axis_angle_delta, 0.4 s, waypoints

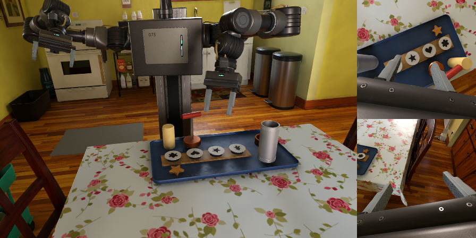R 499 -363 317, 79 21 -58, 46 -83 32, 110. L 616 224 164, 42 -18 -89, -39 -92 0, 65. Base. Camera 1356 174 458, -91 -10 -40, -9 100 -4

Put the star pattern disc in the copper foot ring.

right position: -0.1 0.0 0.0
left position: 1.5 -0.1 -10.4; rotation: 0.28 0.72 0.63 3.0
base: 0.0 0.0 0.0
